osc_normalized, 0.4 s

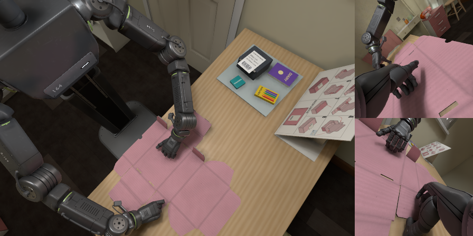R 573 -158 782, 4 11 -99, 39 91 12, 30, tips 11 10 91, 13 68 91, 5 37 62, -8 34 55, -18 33 50. L 454 60 785, 1 -6 -100, -1 100 -6, 0, tips 54 -76 72, 19 -48 96, 5 -45 97, -10 -45 97, -26 -44 85. Base. Camera 656 -2 1669, -30 21 -93, 73 67 -8

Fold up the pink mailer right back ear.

[0.004, 0.000, 0.107, 0.307, -0.136, 0.001, 0.30, 0.010, 0.007, -0.006, 0.000, 0.000, 0.000, 0.000, 0.000, 0.000, 0.000, 0.000, 0.000, 0.000, 0.000, 0.000, 0.002, 0.001, -0.002, 0.000, 0.000, 0.000, 1.00, -0.014, -0.010, -0.004, 0.000, 0.000, 0.000, -0.001, -0.013, 0.006, 0.001, -0.007, -0.001, 0.006, 0.008, 0.002, -0.001, 0.001, 0.001]
